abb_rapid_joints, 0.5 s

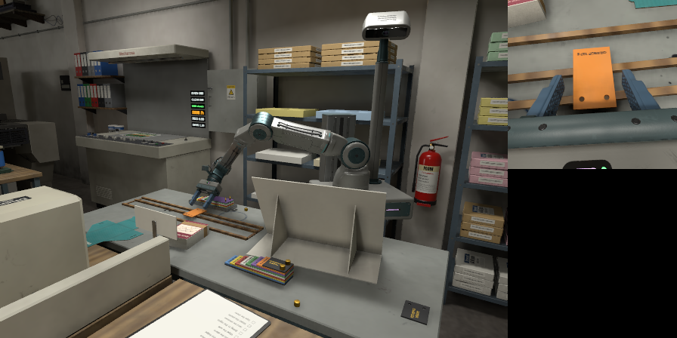R joints 97 70 -36 78 -83 -77 -135, -88 -640 45, 61 -48 -63, -62 -79 1, 72. Torso joints 613. Base. Camera 1346 -495 539, -97 7 -23, 7 100 1
MoveAbsJ [96.7,70.2,-36.1,78.1,-82.6,-76.6,-134.9], vmax, fine, tool0;
g_MoveTo 71.6;
Set_torso [613.4];
Set_base [0.0,0.0,0.0];

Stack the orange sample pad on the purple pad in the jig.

MoveAbsJ [96.6,72.3,-35.2,76.6,-81.3,-75.4,-135.3], vmax, fine, tool0;
Set_base [-0.3,0.0,0.0];
